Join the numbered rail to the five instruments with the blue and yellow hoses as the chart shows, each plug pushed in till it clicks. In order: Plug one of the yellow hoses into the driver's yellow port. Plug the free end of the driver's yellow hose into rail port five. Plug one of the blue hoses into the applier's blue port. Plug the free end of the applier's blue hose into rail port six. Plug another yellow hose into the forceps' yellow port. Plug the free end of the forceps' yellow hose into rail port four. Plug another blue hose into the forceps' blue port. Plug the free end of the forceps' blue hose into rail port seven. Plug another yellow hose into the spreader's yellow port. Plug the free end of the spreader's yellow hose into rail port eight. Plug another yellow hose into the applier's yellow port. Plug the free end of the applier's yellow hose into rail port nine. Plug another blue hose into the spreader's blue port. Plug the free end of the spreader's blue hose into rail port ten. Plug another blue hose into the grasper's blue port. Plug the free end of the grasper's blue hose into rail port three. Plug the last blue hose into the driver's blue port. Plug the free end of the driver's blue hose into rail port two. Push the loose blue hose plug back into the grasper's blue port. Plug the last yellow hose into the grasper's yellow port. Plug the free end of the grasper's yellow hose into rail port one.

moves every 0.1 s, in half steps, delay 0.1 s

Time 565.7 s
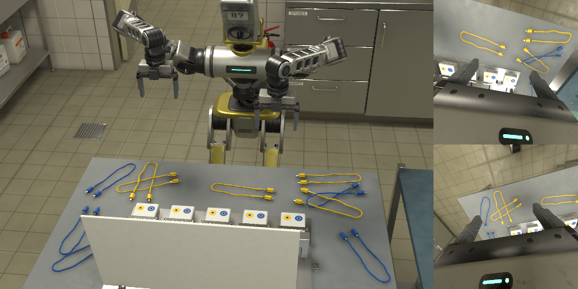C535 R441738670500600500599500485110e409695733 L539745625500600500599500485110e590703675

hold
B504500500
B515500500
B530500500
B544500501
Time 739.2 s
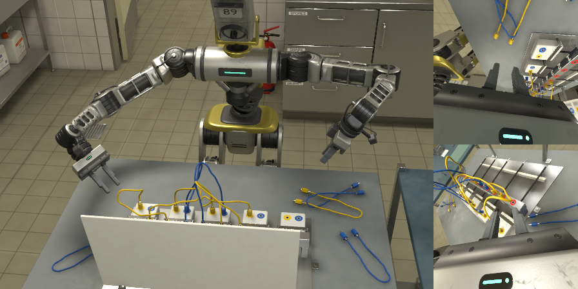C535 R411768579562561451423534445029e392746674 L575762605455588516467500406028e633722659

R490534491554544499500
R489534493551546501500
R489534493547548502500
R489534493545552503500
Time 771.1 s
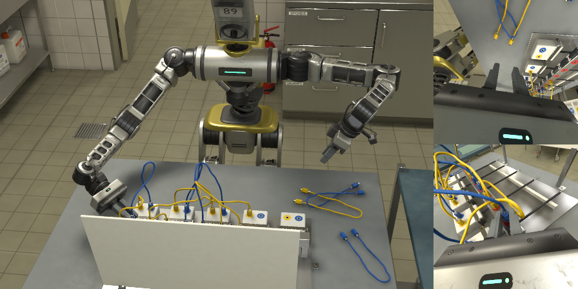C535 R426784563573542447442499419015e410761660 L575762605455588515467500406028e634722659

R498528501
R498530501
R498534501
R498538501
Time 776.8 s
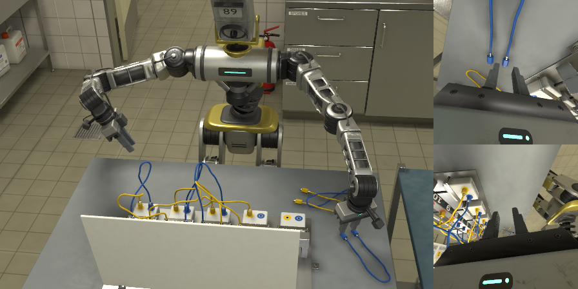C535 R420762628548588502497500600028e383736695 L589798561492597524405500468028e587734619

hold
hold
hold
L498508501500498500500
L497518505500496500500
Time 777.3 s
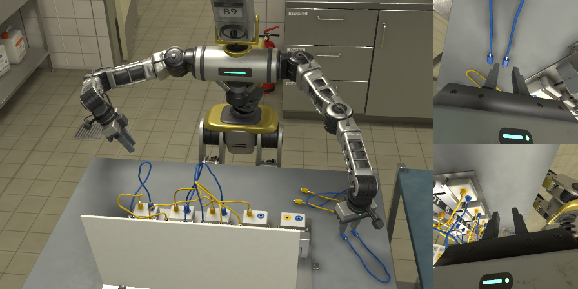C535 R420762628548588502497499600028e383736695 L589799561492597524405500468028e587734619

L498528508500496500500
L499536510502496501500
L496538509502496501500
L497534505
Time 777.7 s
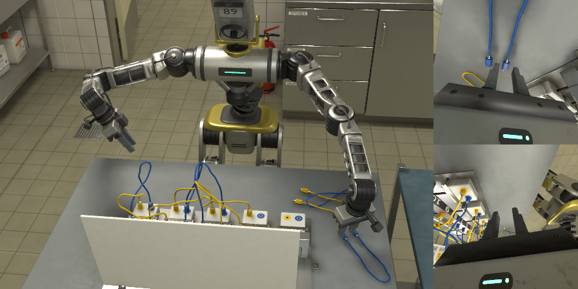C535 R420762628548588502497499600028e383736695 L589805563491596525406501465028e588737620

L499524504
L499514502498500501472
L499508502
L499504502500500500500
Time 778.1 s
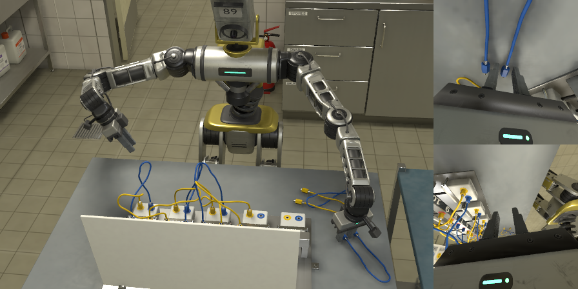C535 R420762628548588502497499600028e383736695 L588810564490597524407500464016e589739620

hold
L498504501
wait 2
L498496501
L497486503
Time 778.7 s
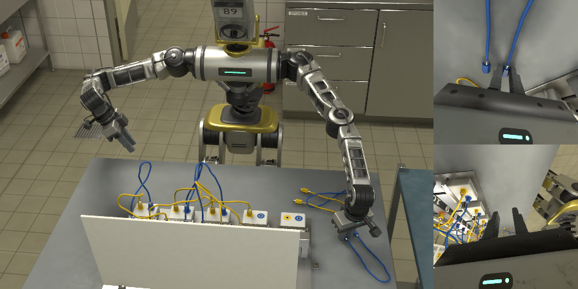C535 R420762628548588502497499600028e383736695 L588810564491597524407500464015e590739621

L497466510
L493450521
L487434536
L483426551
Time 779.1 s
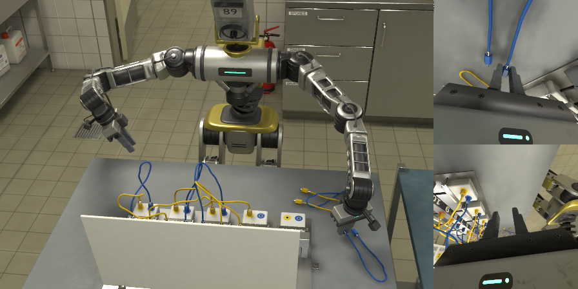C535 R420762628548588502497499600028e383736695 L587801567491597524407500464015e603733625

L479418567e573454544
L475414574e564460548
Re501502498 L472412577e550468546
L472414575501502502500e545472541
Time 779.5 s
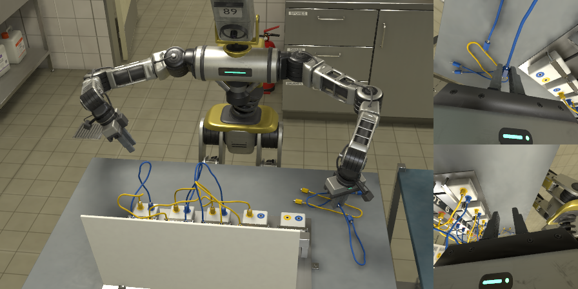C535 R420762628548588502497499600028e383736695 L582783582491597523407500464015e617724636

L474414570496508509500e542476546
L473410565490514516500
L472408561481522524500
L472406553475530533500
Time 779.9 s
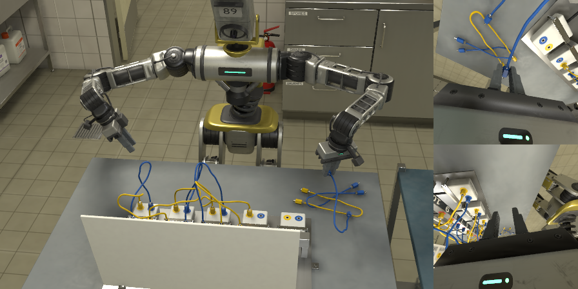C535 R420762628548588502497499600028e383736695 L576764597485597518405490472015e627720647

L473404547468534535500
L475410539464536536500
L480440522460536533500
L485476502459534531500
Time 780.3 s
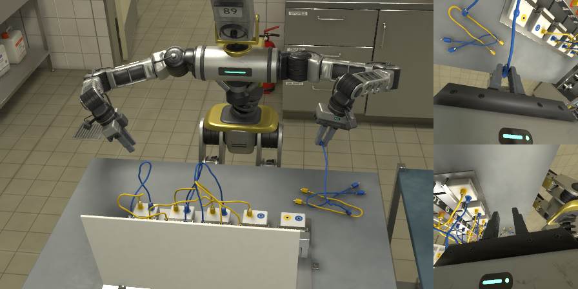C535 R420762628548588502497499600028e383736695 L570744606462593500407462503015e634719661

L490524481455532530500
L493564465452530527500
L494590459448528524500
L492602459445528523500
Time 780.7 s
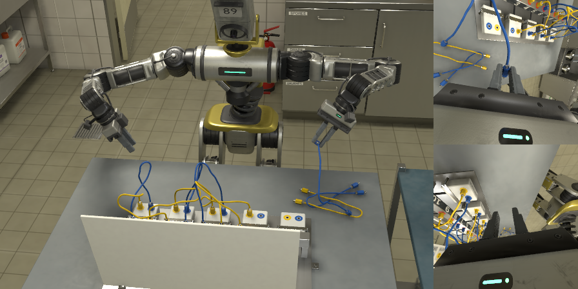C535 R420762628548588502497499600028e383736695 L568752602442579481422452539015e638722674

L493596463446522519500
L494586466451516514500
L494574467456514511500
L488560466460512510500
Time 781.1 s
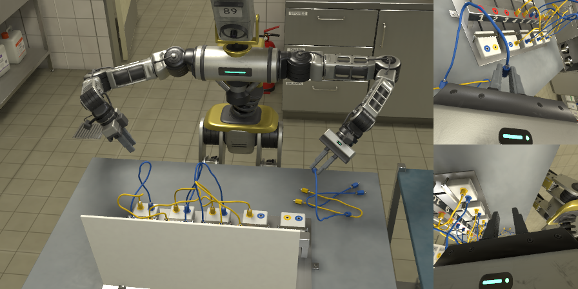C535 R420762628548588502497499600028e383736695 L566772594428560465437463568015e638723675

L484550465463508507500
L480544464463508507500
L466538454459508506500
L453534440455506505500
